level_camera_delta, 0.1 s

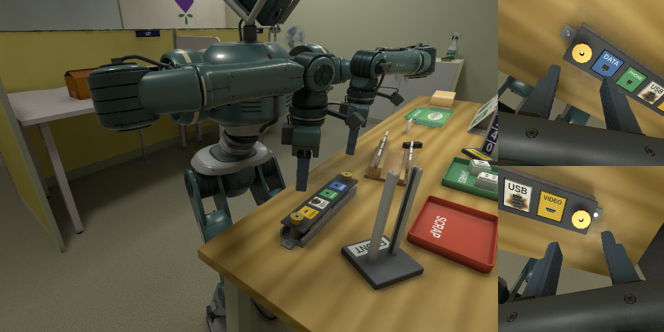R 107 281 502, 0 100 -1, -17 -1 -98, 44. L 274 292 698, -2 100 1, -37 0 -93, 44. Base. Camera 1266, 0 45 89, 100 0 0

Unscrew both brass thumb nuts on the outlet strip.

R500513500500551499500 L500514500499551501500 B500500500
